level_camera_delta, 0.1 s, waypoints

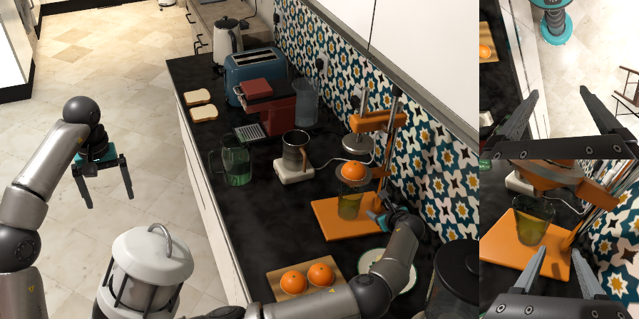R 362 978 923, -5 56 83, 92 -29 25, 50. L -329 694 720, 0 100 0, -96 0 -28, 80. Camera 1060, -3 64 77, 100 5 0

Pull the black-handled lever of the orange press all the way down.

R512487520525525530500 L500500500
